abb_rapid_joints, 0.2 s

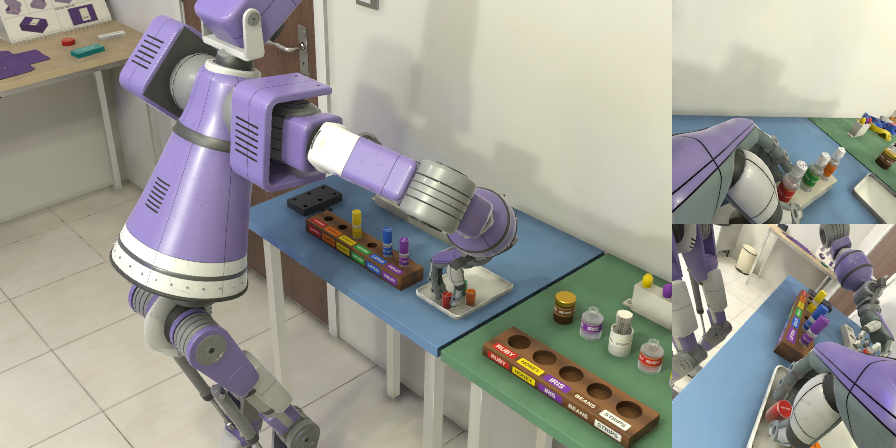R joints 102 85 -122 105 126 -44 -95, 305 -331 849, 0 0 -100, 9 100 0, 21, tips 15 29 124, 23 65 125, 6 64 126, -10 40 66. L joints 65 25 -72 73 113 -26 0, 502 -83 870, -33 -78 -53, -92 38 0, 35, tips 14 -22 124, 24 -71 126, 6 -72 126, -10 -40 66. Torso joints 478. Base. Camera -742 -1316 1868, 53 68 -51, 78 -63 -3
T_ROB_R: MoveAbsJ [102.0,85.5,-121.7,105.1,126.1,-43.5,-94.7], vmax, fine, tool0;
T_ROB_R: g_MoveTo 21.1;
T_ROB_R: Set_thumb [14.8,28.8,124.3];
T_ROB_R: Set_index [23.5,65.3,125.3];
T_ROB_R: Set_middle [6.4,64.4,125.8];
T_ROB_R: Set_ring [-9.8,40.2,65.6];
T_ROB_L: MoveAbsJ [65.4,24.9,-71.6,72.9,113.0,-26.0,0.4], vmax, fine, tool0;
T_ROB_L: g_MoveTo 34.6;
T_ROB_L: Set_thumb [14.5,-21.9,124.3];
T_ROB_L: Set_index [24.2,-71.3,125.6];
T_ROB_L: Set_middle [6.4,-71.6,125.6];
T_ROB_L: Set_ring [-9.9,-40.3,66.0];
Set_torso [478.3];
Set_base [0.0,0.0,0.0];

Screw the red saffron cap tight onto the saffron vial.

T_ROB_R: g_MoveTo 14.0;
T_ROB_R: Set_thumb [15.2,32.8,124.3];
T_ROB_R: Set_index [23.4,60.9,125.2];
T_ROB_R: Set_middle [6.4,59.6,124.7];
T_ROB_R: Set_ring [-9.8,40.3,65.3];
T_ROB_L: Set_thumb [14.6,-21.8,124.4];
T_ROB_L: Set_index [24.2,-71.7,125.2];
T_ROB_L: Set_middle [6.7,-71.6,125.7];
T_ROB_L: Set_ring [-9.8,-40.1,65.8];
Set_base [0.1,-0.1,0.0];
